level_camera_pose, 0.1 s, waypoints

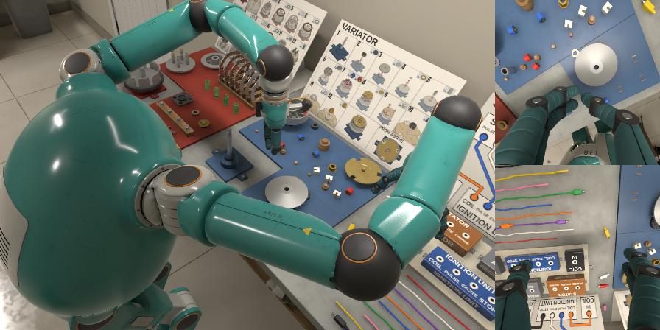R 351 615 500, 0 100 0, -60 0 80, 126, tips 0 -75 146, 12 74 147, -12 74 147. L 89 644 710, 7 100 4, 8 4 -100, 2, tips 0 14 146, 12 -5 147, -12 -6 147. Base. Camera 1644, 3 71 70, 100 -4 0
R588654375500600500440500580126t500500500i500500500m500500500 L522661427507600504508504400002t500500500i500500500m500500500 B500500500

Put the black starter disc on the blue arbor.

L528668422506600505508504400074t500536500i500457500m500457500
